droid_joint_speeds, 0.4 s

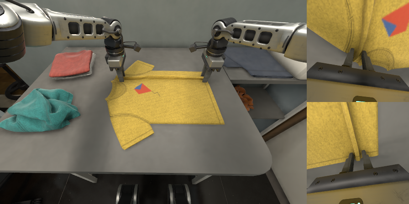R joints 91 29 -106 57 -80 77 -62, 581 -237 795, 1 1 -100, 100 -1 1, 25. L joints 98 13 -124 52 -63 71 -59, 584 146 794, 0 0 -100, -100 1 0, 24. Torso joints 307. Base. Head 0 50. Camera 115 0 1175, 64 0 -77, 0 -100 0

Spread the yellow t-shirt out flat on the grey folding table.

[0.00, 0.00, 0.00, -0.01, 0.00, 0.00, -0.01, 0.85, 0.00, 0.00, 0.00, 0.00, 0.00, 0.00, 0.00, 0.83, 0.000, 0.000, 0.000, 0.000, 0.00, 0.00]
